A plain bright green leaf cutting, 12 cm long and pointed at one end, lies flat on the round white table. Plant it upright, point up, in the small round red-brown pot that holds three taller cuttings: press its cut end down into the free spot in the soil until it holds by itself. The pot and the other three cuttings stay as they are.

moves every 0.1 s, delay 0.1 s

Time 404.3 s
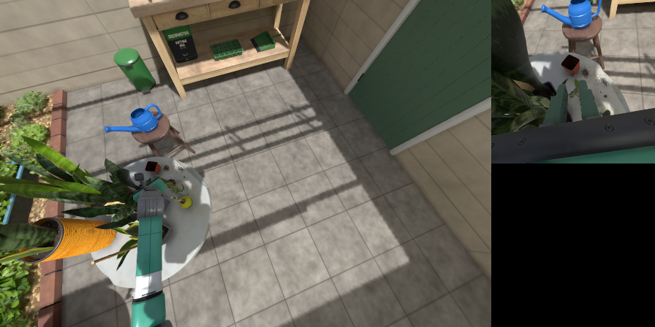C569 R395677302452564560578500562018e445627184

R504500502
R503500502
R502500502
R502500501
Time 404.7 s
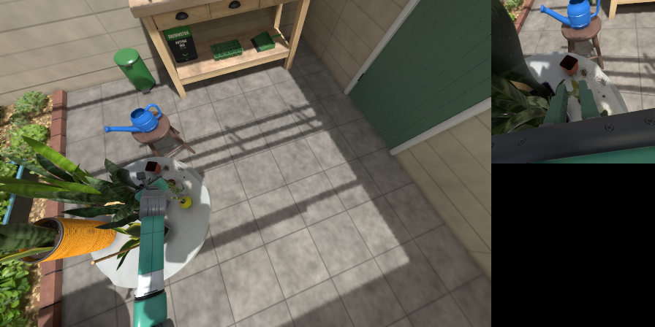C569 R396677303452564560578500562018e445627184

R501500501500500500509
R500500500
R499499499500500500506
R499498498
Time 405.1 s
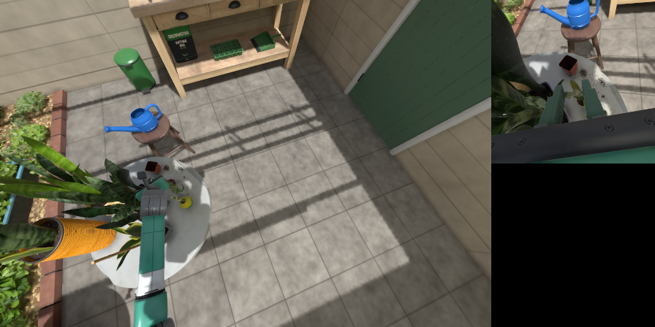C569 R397677303452564560578500562027e446628185

R500496498
R502490497500499500500
R506485496500496500519e508505497
R514486502500491499500e516511509
